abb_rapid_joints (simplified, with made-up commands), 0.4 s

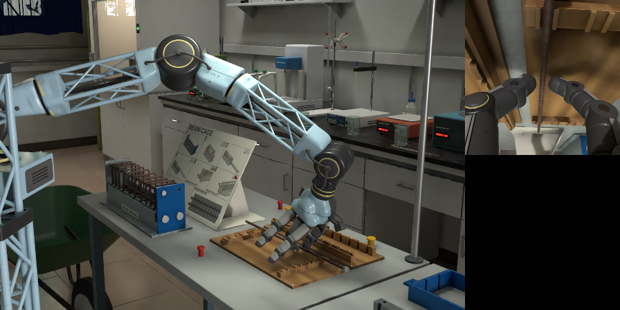R joints 66 71 -32 63 52 76 120, 271 -773 30, 29 28 -91, -68 73 0, 15, tips 0 -20 176, 30 124 157, 0 18 178, -30 124 157. Torso joints 608. Base. Camera -1214 -828 621, 96 16 -23, 16 -99 0
MoveAbsJ [65.8,71.3,-32.1,62.6,51.8,75.7,120.2], v10, fine, tool0;
g_MoveTo 14.9;
Set_thumb [0.0,-20.3,176.0];
Set_index [30.3,124.1,157.3];
Set_middle [0.0,17.9,177.9];
Set_ring [-30.3,124.3,157.3];
Set_torso [608.5];
Set_base [0.0,0.0,0.0];

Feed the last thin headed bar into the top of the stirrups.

MoveAbsJ [65.8,71.4,-32.0,62.8,51.9,75.3,120.0], v10, fine, tool0;
g_MoveTo 8.2;
Set_thumb [0.0,-15.8,176.0];
Set_index [30.3,124.5,157.0];
Set_middle [0.0,13.9,177.9];
Set_ring [-30.3,124.6,157.0];
